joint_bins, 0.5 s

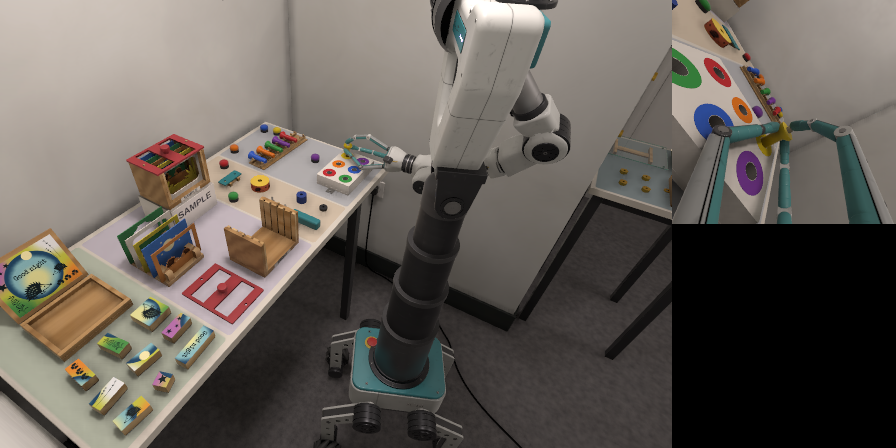R joints -48 0 19 98 14 35 61, 238 -494 875, 93 -37 -4, -30 -81 51, 18, tips 0 -13 198, 14 9 199, -13 9 199. Torso joints 514. Base. Camera 180 680 1595, 5 -74 -68, -99 -11 4

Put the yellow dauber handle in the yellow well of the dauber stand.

127 127 128 128 128 129 128 27 128 114 132 152 141 139 106 138 138 128 128 128 128
